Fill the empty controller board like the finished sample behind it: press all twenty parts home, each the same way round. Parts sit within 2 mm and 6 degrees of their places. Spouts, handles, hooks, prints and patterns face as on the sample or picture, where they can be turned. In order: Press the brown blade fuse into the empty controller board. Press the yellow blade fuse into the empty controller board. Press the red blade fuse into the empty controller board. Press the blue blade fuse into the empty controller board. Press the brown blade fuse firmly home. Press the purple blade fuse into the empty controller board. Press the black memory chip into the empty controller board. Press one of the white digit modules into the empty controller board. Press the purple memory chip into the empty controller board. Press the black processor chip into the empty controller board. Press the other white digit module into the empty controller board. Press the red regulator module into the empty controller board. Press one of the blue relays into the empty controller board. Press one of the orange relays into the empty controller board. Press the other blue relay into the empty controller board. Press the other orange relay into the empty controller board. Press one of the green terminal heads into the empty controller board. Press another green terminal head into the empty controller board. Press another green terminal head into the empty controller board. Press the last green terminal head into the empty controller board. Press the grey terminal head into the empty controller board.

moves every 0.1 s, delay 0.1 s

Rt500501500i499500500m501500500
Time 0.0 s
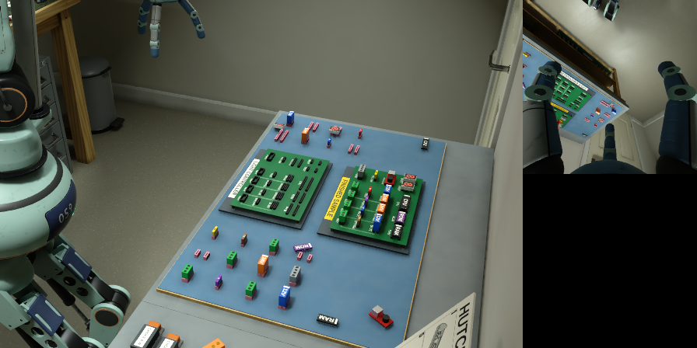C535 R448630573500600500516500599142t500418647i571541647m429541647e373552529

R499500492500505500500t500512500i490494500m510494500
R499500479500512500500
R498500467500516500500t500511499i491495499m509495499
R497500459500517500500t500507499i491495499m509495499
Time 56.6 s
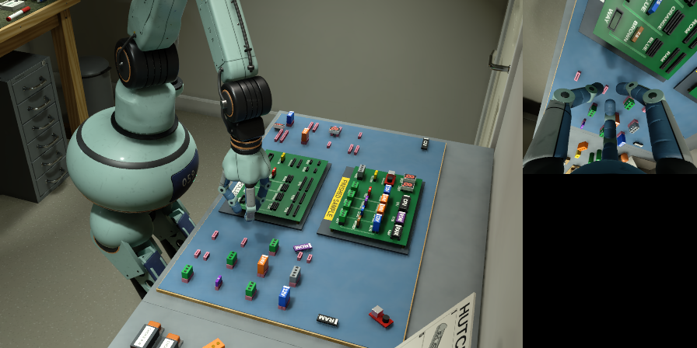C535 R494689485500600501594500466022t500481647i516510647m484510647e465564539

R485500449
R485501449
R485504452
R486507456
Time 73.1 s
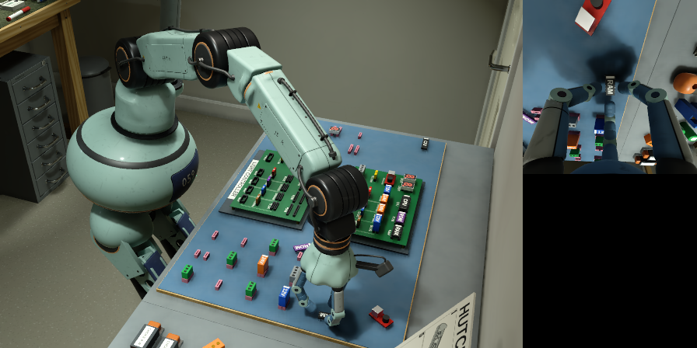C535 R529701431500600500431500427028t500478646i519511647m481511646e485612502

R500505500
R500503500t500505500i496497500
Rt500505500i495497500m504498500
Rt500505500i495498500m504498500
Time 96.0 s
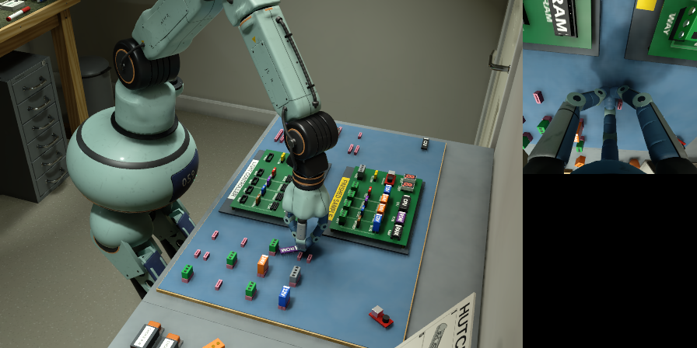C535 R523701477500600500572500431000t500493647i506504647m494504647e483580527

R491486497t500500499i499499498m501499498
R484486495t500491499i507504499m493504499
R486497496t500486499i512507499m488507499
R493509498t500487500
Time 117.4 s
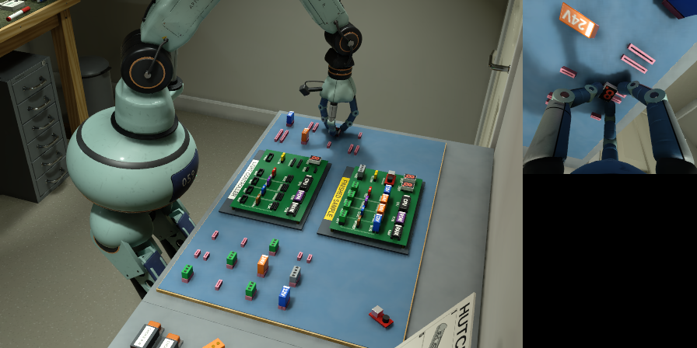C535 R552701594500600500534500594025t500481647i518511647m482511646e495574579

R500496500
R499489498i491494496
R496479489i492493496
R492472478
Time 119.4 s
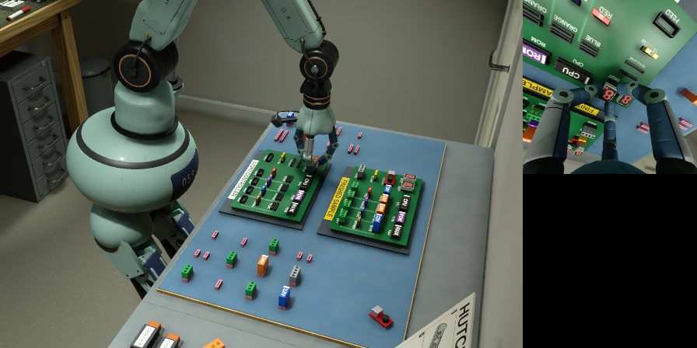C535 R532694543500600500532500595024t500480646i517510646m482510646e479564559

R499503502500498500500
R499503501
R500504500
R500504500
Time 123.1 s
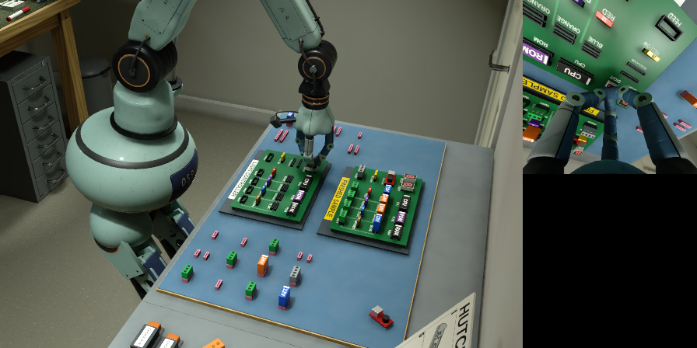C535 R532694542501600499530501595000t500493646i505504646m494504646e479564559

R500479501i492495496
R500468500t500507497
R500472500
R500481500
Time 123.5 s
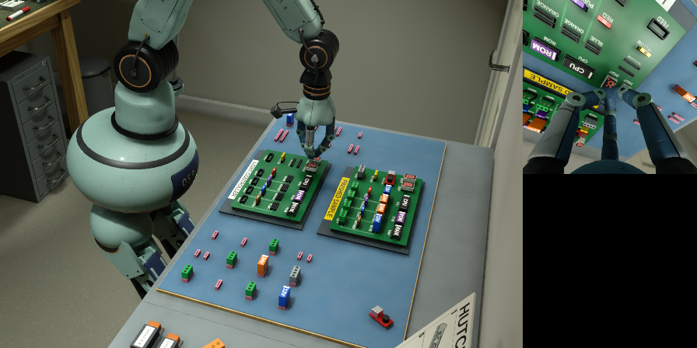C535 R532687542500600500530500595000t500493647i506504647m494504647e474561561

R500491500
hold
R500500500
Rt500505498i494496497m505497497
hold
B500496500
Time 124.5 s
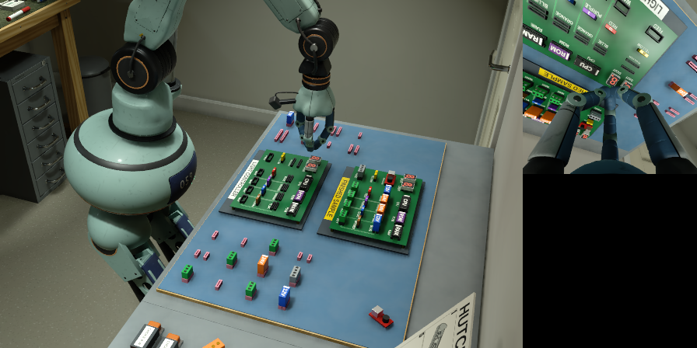C535 R530681539500600500530500595000t500493647i506504647m493504647e469560558

B496468501
B496469500
B497472500
Ri495497497 B497476500
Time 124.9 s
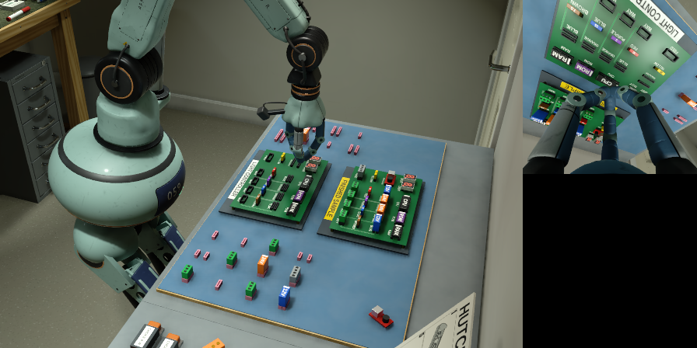C535 R524681527500600500530500595000t500493647i506504647m493504647e462560546

B498483500
B499490500
hold
hold
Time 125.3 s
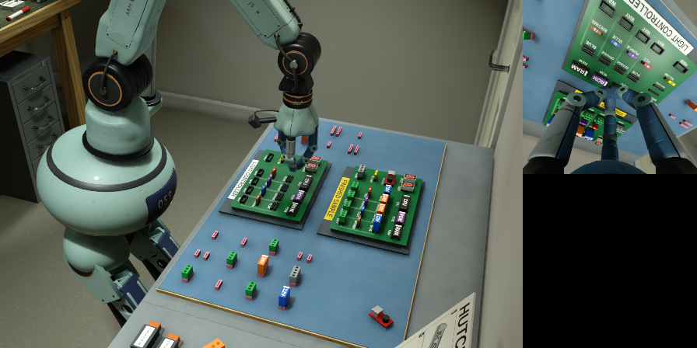C535 R520681519500600500530500595000t500493647i506504647m493504647e459560539

Rt500503497
hold
Ri495498497
Rt500504498i495498497
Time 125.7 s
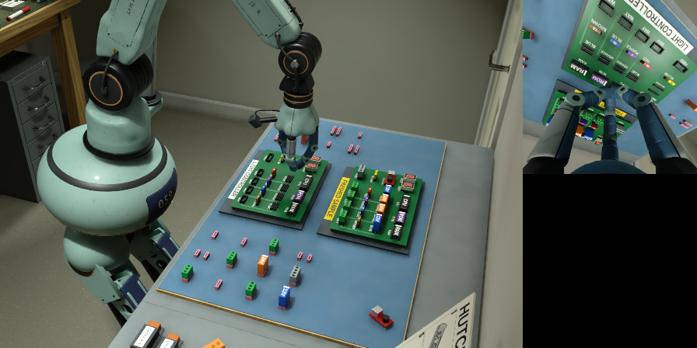C535 R520681520500600500530500595000t500492647i506504647m493504647e459560539

hold
hold
R504498489t500503499i496499498m503498498
R509495477500501500500t500496499i502502499m498501499
R514495464t500489500i510506500m491505500
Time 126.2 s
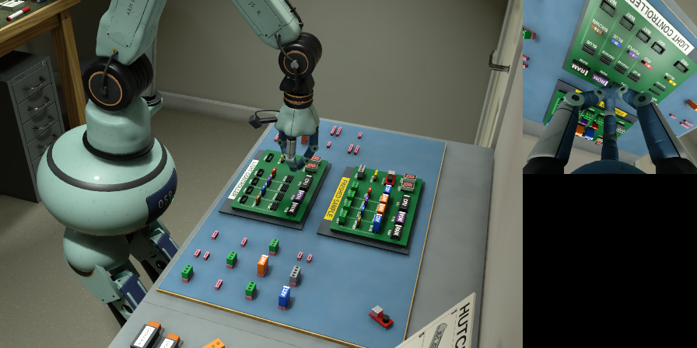C535 R521681518500600500530500595000t500492647i506504647m493504647e459560538

R517497456t500486500i512508500m489506500
R519499452500501500500t500490501i510506501
R519499451
R519499451i502501500
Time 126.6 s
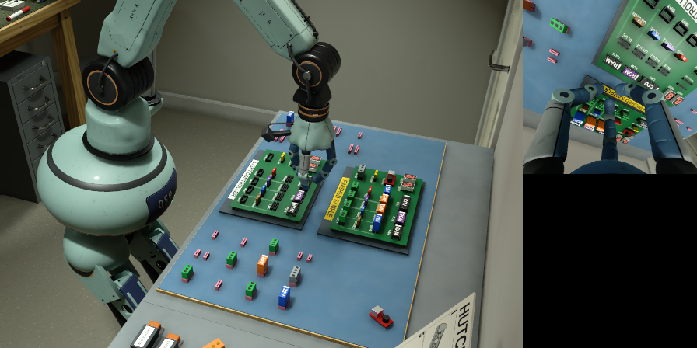C535 R528680500500600501532500595023t500479647i516510647m484509646e466564531

R519500451499501499500
R519500451
R519500451499501500500t500501500i500499500
R518501451
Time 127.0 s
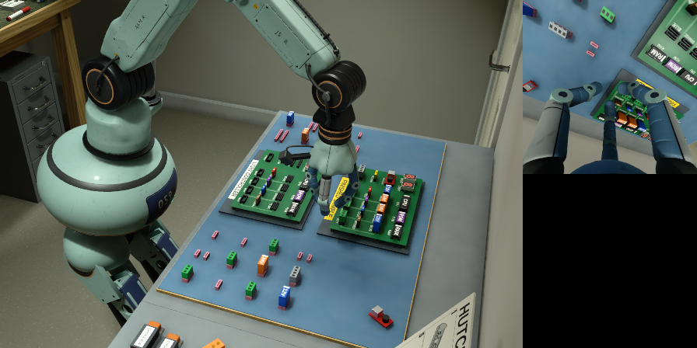C535 R536679479500600500533500595026t500478647i518511647m482510647e473572521

R519502451500501500500
R519504451
R519506451499501499500
R518509452
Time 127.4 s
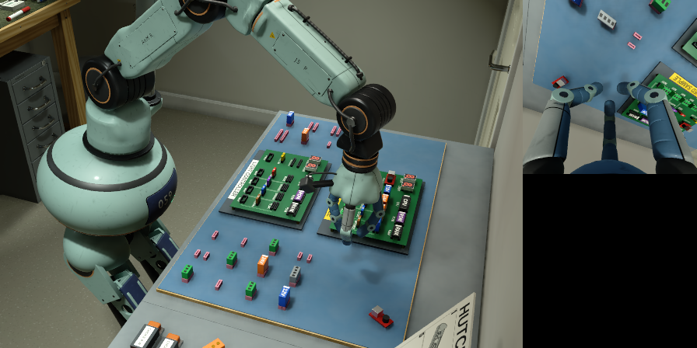C535 R544680457499600501534499594026t500479647i518510647m482510647e481586508

R519513453499501499500
R517521458
R514527465
R509528479499501499500
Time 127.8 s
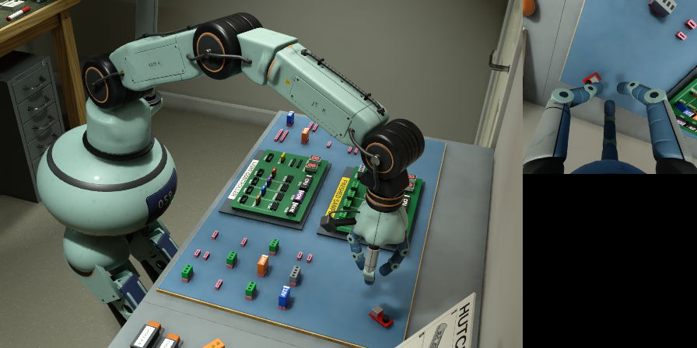C535 R551686438500600501535500594025t500479647i518510647m482510647e488608495

R504522492
R501512499
hold
R501500500500500500500
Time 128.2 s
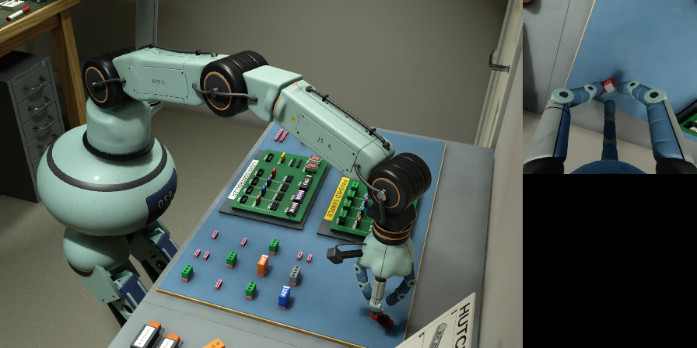C535 R553696432500600500536500593025t500479647i518510647m482510647e490620491

hold
R500500500
hold
R498501501
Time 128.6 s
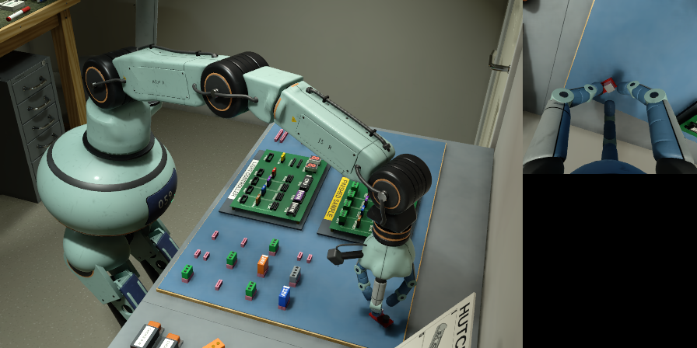C535 R553696432500600500536500593025t500479647i518510647m482510647e490620491

R497504502
R497506501
R499508500
R500507500
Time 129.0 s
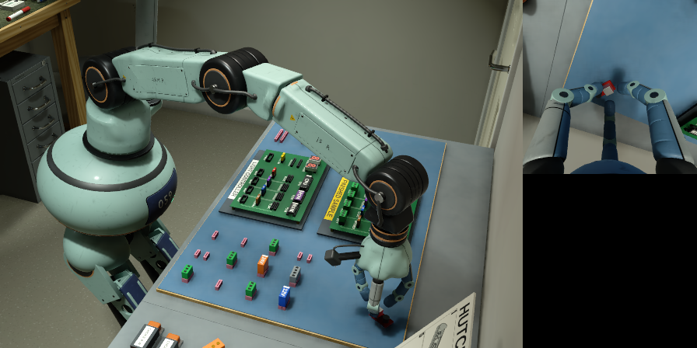C535 R552697433500600500536500593025t500479647i518510647m482510647e490618491

R500507500t500506500i496497500m504498500
R500506500
R500504500t500506500i495497500m504498500
Rt500506500i495498500m505498500
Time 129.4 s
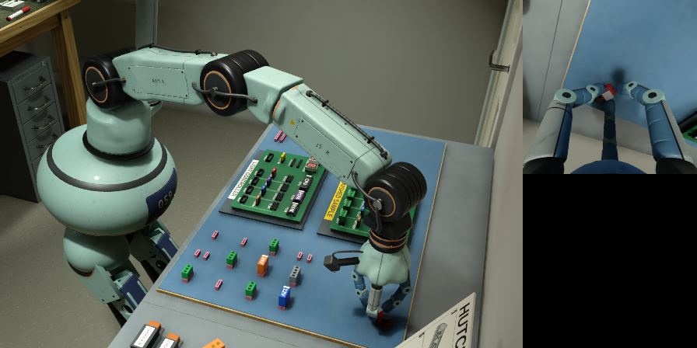C535 R552700433500600500536500593019t500484647i516509647m484509647e490620491

Rt500500499i495498500m500500499
Ri495497499m500500499
Ri495497500
Ri495497500
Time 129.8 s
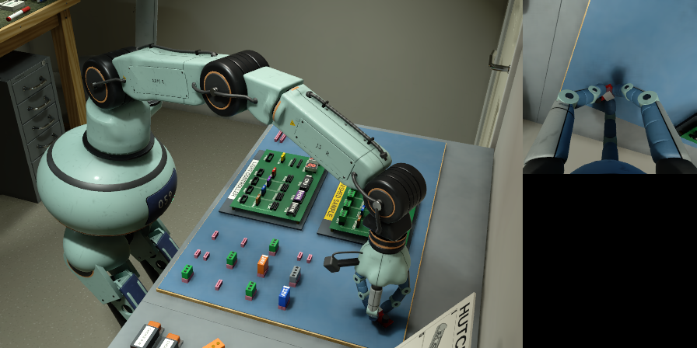C535 R552700432500600500536500593014t500484647i510506647m485509647e490620491

Ri499500500
Rt500504499i496498497m504497498
Rt500507497i493496494m508495496
Rt500507497i492495494m510494495
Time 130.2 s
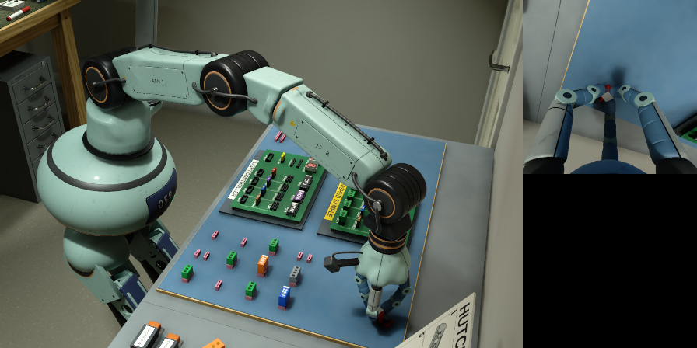C535 R552700433500600500536500593012t500484646i507505647m485509646e490620491

Rt500507497
Ri493496496
hold
Rt500507497
Ri492495495m509494495
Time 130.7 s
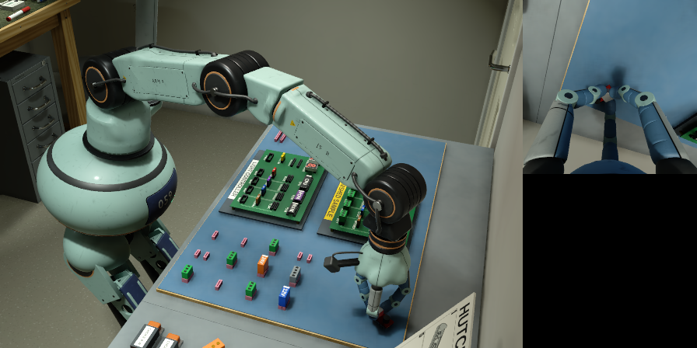C535 R552700433500600500536500593009t500486646i506504645m486509646e490620491

R500496500t500508496m510494495
R500491502500501500500
R497481511500505500500m510493495
R494474523500509500500i491495495
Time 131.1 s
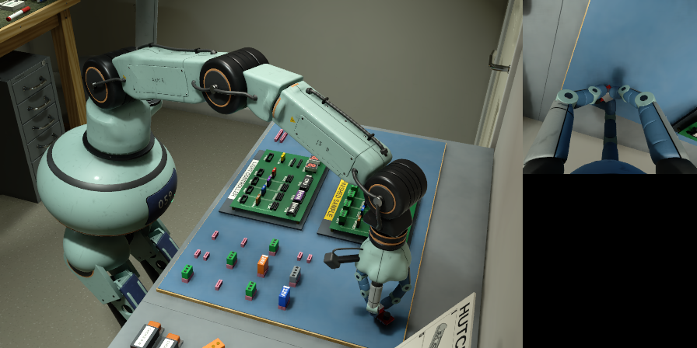C535 R552698433500600500537500593009t500486646i506504645m486509646e490618491

R491474537500511500500t500509496m511492494
R489482547500512500500
R488489551500512501500i490494494m512492493
R487493552501512501500
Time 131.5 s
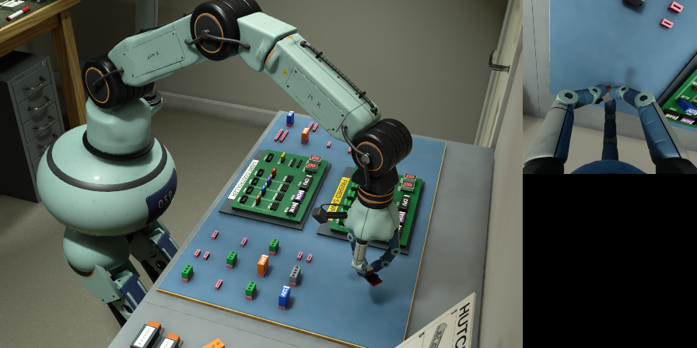C535 R548689450501600499552500585009t500486646i506504645m486509646e486597501

R487496552501512501500
R487498552500512500500
R487499551500511500500
R488500552501512501500
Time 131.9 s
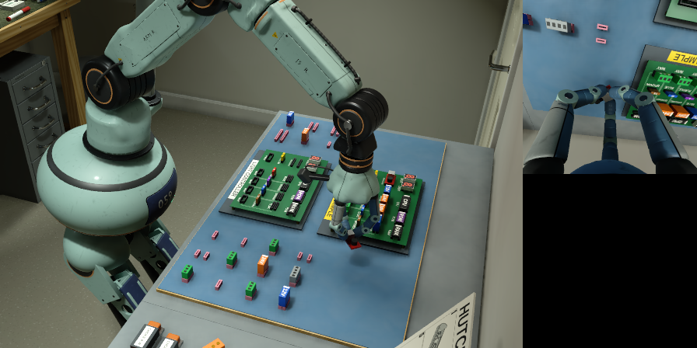C535 R543687473501600499567500575009t500486646i506504645m487509646e481582514

R488500552501512501500
R488500551501512500500
R487500551501512500500
R487500552501512501500
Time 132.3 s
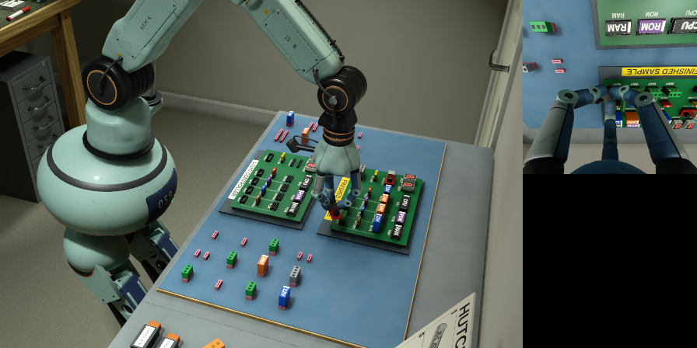C535 R538687495501600500579500561009t500486646i506504645m487509645e476572525

R488500552500512501500
R488500551500512500500t500510495
R488500552501512500500
R488501551501512500500i491495495
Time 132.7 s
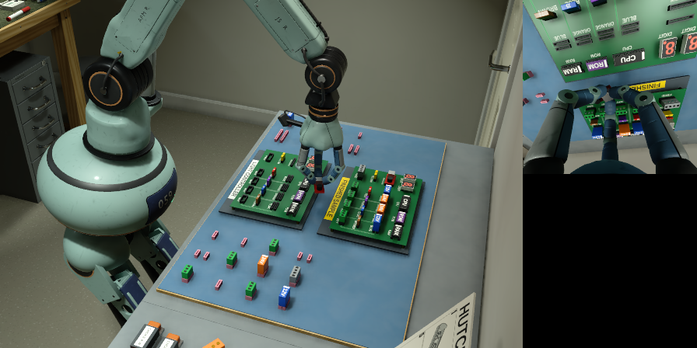C535 R533687518500600499589500546009t500486646i506504645m487509645e471566535

R488502551501512500500
R488503552501512500500
R488504551501512500500
R489506546501512500500
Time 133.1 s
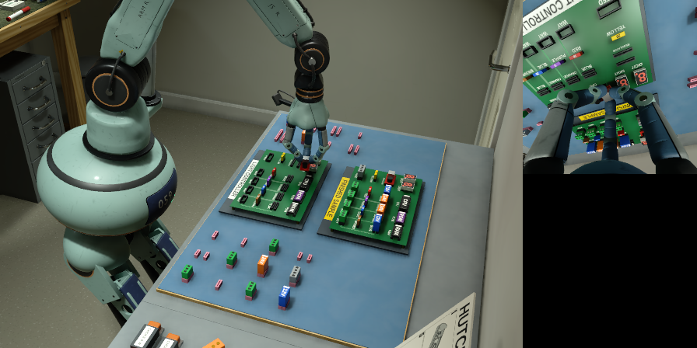C535 R527688541500600499596500529009t500486646i506504645m487509645e467563543

R492511532500509501500
R496514517500506501500
R499510506501503500500
hold
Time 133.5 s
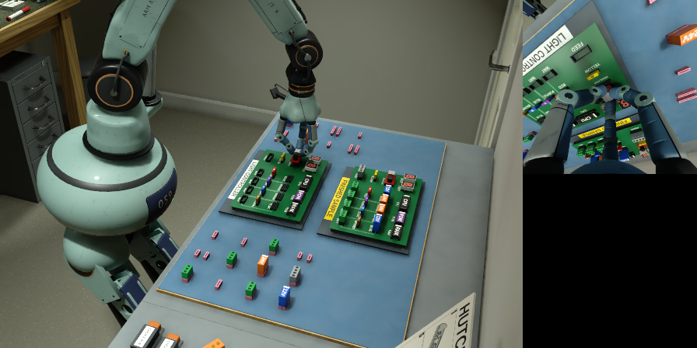C535 R525693553500600499598500518009t500486646i506504646m487509645e468563548

hold
hold
R500501501499501500500
R501502502498502501500
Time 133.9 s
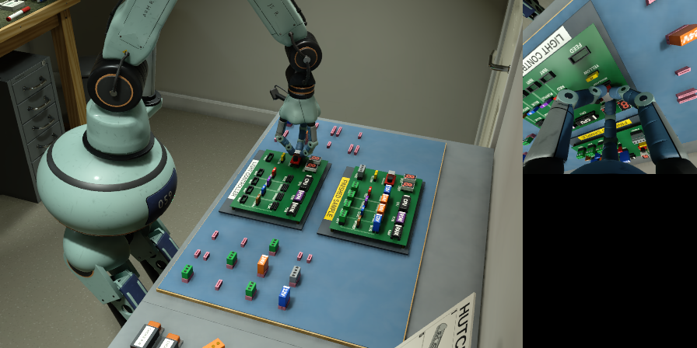C535 R525693553500600500599500517009t500486646i506504645m487509645e468563548

R500503502
R500504501
R500504500
R500503500
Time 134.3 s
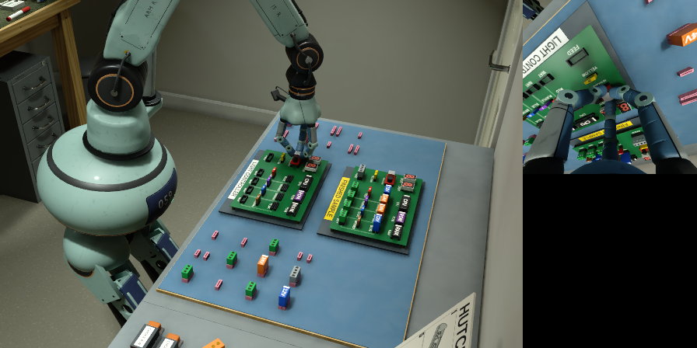C535 R525694553499600498599501516009t500486646i506504646m487509645e470564548

hold
R500502499t500508496i493496496m509493495
Rt500503499i498499499m503497499
Rt500499500i501500500m499500500
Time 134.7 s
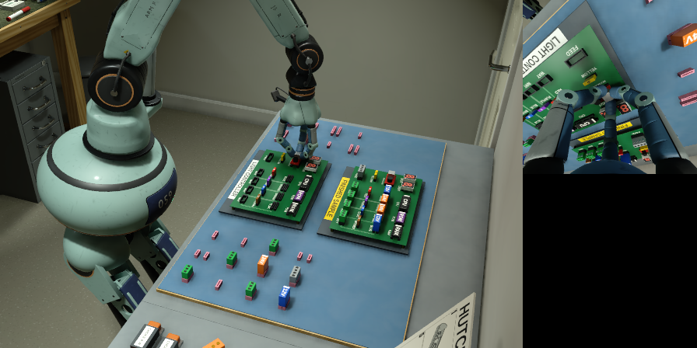C535 R525695553499600498599501516009t500487646i507504646m487509645e470565549

Rt500497500i502501500m497501500
Rt500496500i503502500m496502500
Rm497501500
Ri502502499
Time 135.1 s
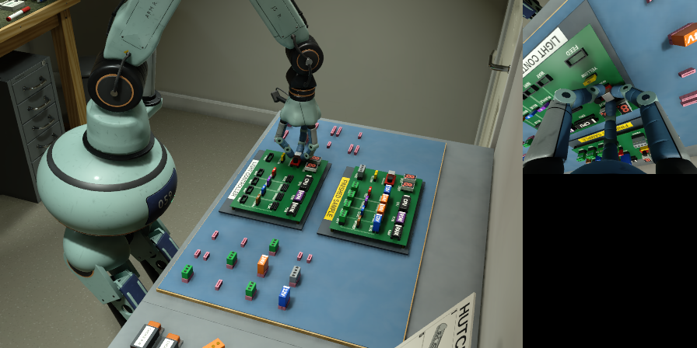C535 R525695553499600498599501516016t500483646i510506646m484511646e470565548

Ri506503500m501499500
R500499500t500499500i506503500
R500495500t500499501m500499501
R500490500t500503501i497498501m502498501
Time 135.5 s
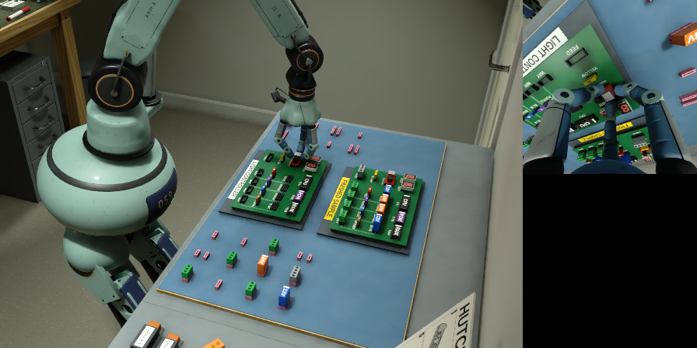C535 R525695553499600498599501516020t500482646i515509646m484510646e470565548

R499489498i497498501m502497501
R498491495501500499500t500505500i496498500m504497500
R497496491t500506500i495497500m504497500
R496499488501500500500t500505500i495497500m505497500
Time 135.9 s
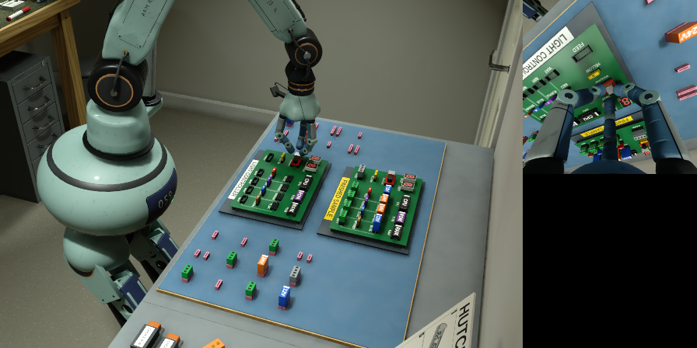C535 R524691552500600499599500516013t500486647i512507647m486508647e467563548

R498500492501500500500t500505500i495497500m505497500
Rt500505500i495497500m505497500
R500500500t500505500i495497500m505497500
Rt500505500m505497500
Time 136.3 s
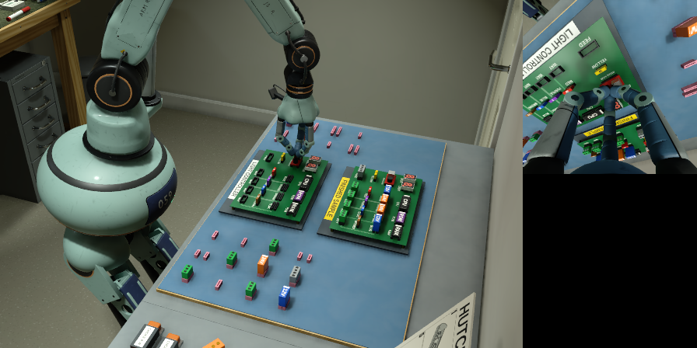C535 R523691549500600500599500516001t500492647i507504647m492505647e466562546

Rt500504498i495497497m504498498
Rt500506497i492495496m507496496
Ri493496496
R500504500t500506497i493496496
R500509500
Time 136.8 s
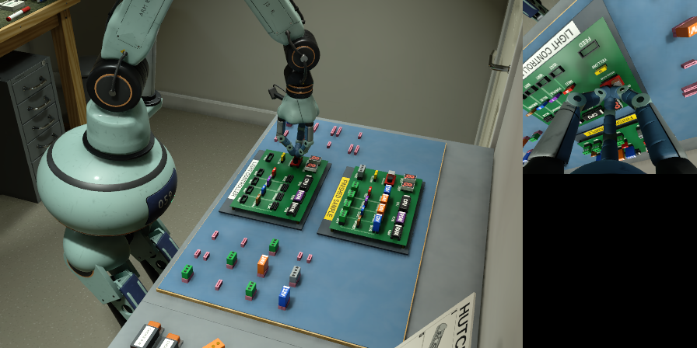C535 R523691549500600500599500516000t500493647i506504648m493504647e466562546

R500512500
R500513500i494496497
R499514501t500506497i495497498
R499515501t500506497i495498498
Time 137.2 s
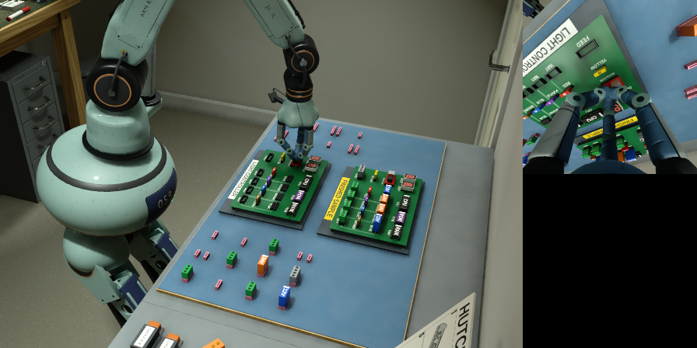C535 R524693549501600500599499516000t500492648i504502646m493502647e468563546

Ri496499498m506498497
Rt500509496i493497497m509497496
Rm510497496
Ri492497497
hold
R499506501t500510496i492496497
R499495502
R500490515500504501500t500505497i496497498m506498497
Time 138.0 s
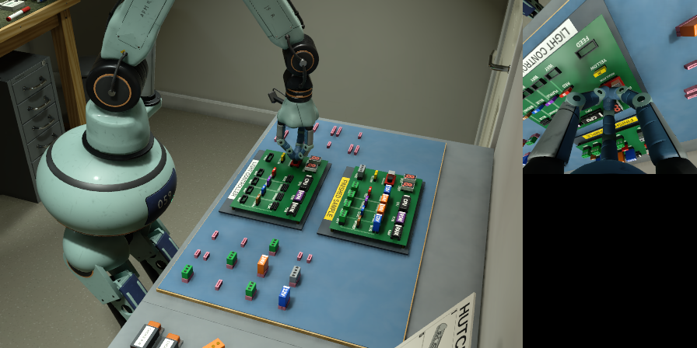C535 R523693549501600500599499516000t500492648i504503646m492503647e467563546

R500488531500509500500t500494499i505502499m496503499
R500491543500511500500t500485499i513507499m488507499
R500495550500512500500t500485500i514508500m487508500
R501499552500513500500t500489500
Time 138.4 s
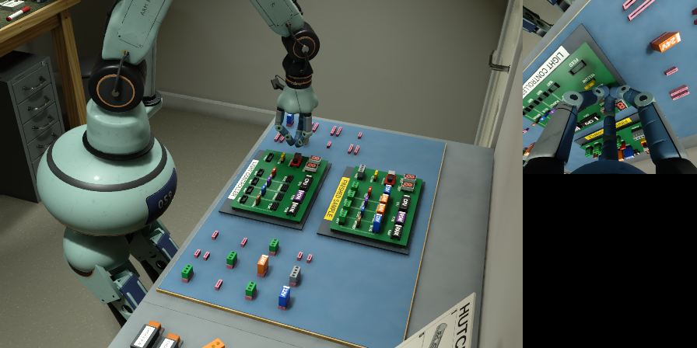C535 R523689560500600500600500505007t500488647i509505646m490506646e465562550

R501500553500513500500
R500500553501513500500
R500501553501513500500
R501502551501513500500
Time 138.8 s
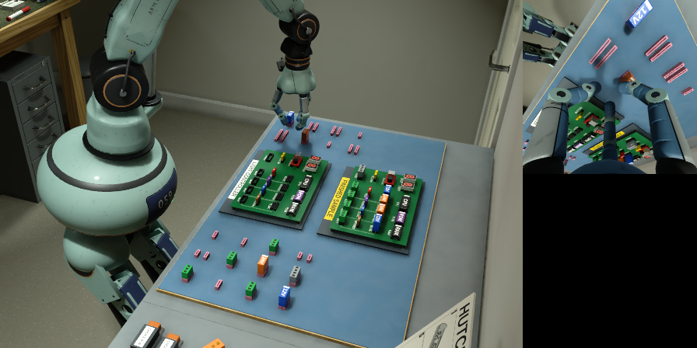C535 R524688583500600499599500486030t500477647i520511647m480512647e468563559

R501503548501512500500
R500507537501510500500
R500511521501507500500
R500509509501504500500
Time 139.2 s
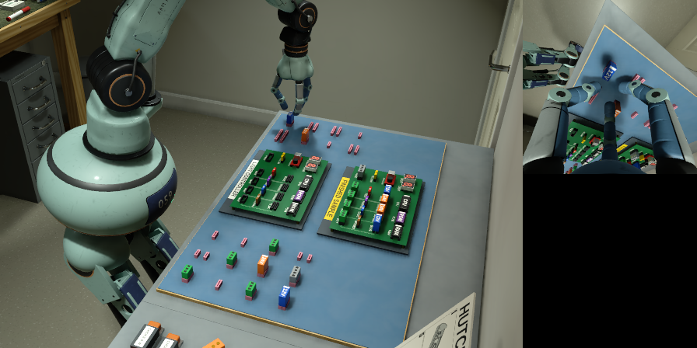C535 R524690603500600499595500469031t500477647i520512647m479512647e472567568

hold
hold
hold
R499502502
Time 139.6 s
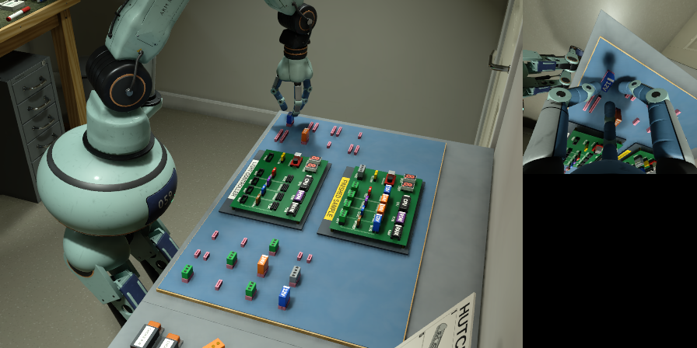C535 R524692606500600500594500465031t500477647i520512647m479512647e473568570

R499504504
R499506503
R500507501
R500508500
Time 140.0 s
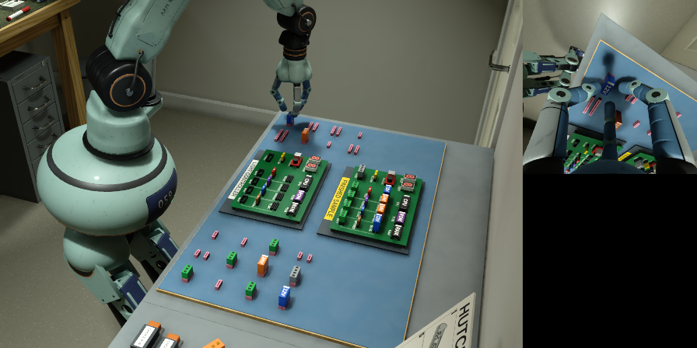C535 R523694607500600500594500465031t500477647i520512647m479512647e474569571

R500507500t500505500i495497500m505497500
R500505500
R500503500t500505500i495497500m505497500
Rt500505500i495497500m505497500
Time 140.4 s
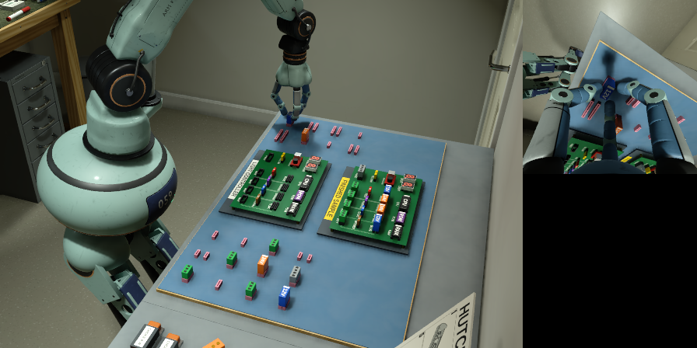C535 R523697607500600500594500466024t500480647i517510647m482510647e475570571

Rt500505500i495497500m505497500
Rt500501500i498498499m502499499
Rt500515491i481489487m519488487
Rt500528481i467480470m534480470
